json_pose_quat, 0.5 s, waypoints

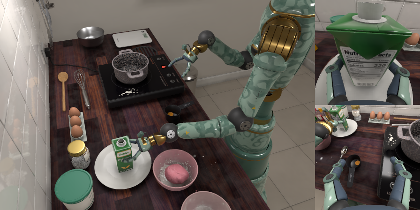R 355 152 183, 41 71 -57, 87 -50 0, 76, tips 0 -44 96, 0 44 97. L 379 533 74, 67 70 -24, 72 -69 0, 48, tips 0 28 96, 0 -31 97. Camera 44 940 773, 33 -65 -68, -89 -45 0
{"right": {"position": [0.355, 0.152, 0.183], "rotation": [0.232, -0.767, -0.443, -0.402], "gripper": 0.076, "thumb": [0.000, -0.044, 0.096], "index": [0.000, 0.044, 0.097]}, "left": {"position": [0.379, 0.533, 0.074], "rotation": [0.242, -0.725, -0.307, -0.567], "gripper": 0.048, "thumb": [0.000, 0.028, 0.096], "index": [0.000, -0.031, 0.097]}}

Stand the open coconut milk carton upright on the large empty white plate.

{"left": {"position": [0.379, 0.533, 0.073], "rotation": [0.242, -0.726, -0.307, -0.566], "gripper": 0.053, "thumb": [0.000, 0.032, 0.096], "index": [0.000, -0.034, 0.097]}}
